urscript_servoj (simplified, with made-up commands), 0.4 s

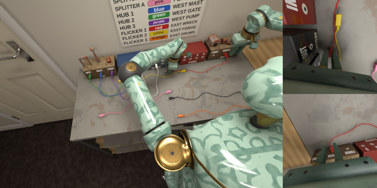R joints 135 42 -107 92 -108 105 -166, 604 -239 106, 7 0 -100, 0 100 0, 22. L joints 125 23 -108 88 -113 93 -66, 626 117 20, 16 7 -99, -97 21 -14, 11. Torso joints 133. Base. Camera 83 296 692, 51 2 -86, -13 -99 -9
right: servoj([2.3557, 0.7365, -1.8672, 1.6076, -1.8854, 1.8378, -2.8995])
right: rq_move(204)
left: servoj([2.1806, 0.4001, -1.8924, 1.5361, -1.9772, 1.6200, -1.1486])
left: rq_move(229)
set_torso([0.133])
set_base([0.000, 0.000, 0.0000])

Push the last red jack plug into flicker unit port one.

left: servoj([2.2565, 0.3598, -1.8742, 1.5133, -1.9329, 1.6860, -1.2302])
left: rq_move(255)
set_base([0.000, 0.000, -0.0001])
